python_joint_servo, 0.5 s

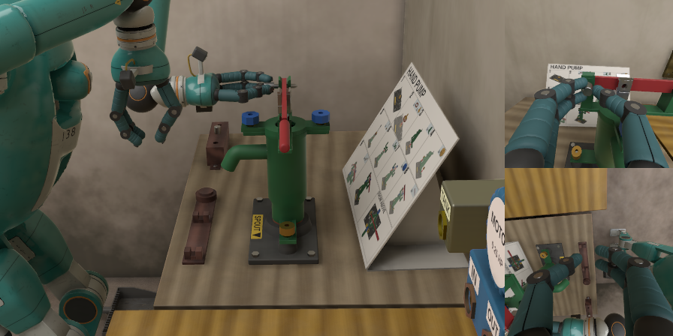R joints 109 100 -66 127 114 -95 -124, 368 -302 295, 1 0 -100, -100 2 -1, 18, tips 0 -18 145, 12 17 147, -12 17 146. L joints 145 7 -127 110 -141 99 64, 543 -58 283, 100 4 2, 4 -100 0, 6, tips 0 13 145, 12 -10 147, -12 -10 147. Torso joints 425. Base. Camera 614 -1381 757, -7 90 -44, 100 6 -4
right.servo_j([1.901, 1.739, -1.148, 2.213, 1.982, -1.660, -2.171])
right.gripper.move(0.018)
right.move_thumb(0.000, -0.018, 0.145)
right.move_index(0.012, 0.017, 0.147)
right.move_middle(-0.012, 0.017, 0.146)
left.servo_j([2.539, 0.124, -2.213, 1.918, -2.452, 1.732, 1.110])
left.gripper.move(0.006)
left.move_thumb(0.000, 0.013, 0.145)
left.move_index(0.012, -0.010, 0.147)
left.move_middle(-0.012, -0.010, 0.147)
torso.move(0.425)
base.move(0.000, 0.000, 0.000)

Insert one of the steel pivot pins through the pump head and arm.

right.servo_j([1.900, 1.738, -1.149, 2.211, 1.981, -1.660, -2.171])
right.move_thumb(0.000, -0.019, 0.145)
left.servo_j([2.531, 0.133, -2.227, 1.890, -2.471, 1.701, 1.096])
left.gripper.move(0.005)
left.move_index(0.012, -0.011, 0.147)
left.move_middle(-0.012, -0.011, 0.147)
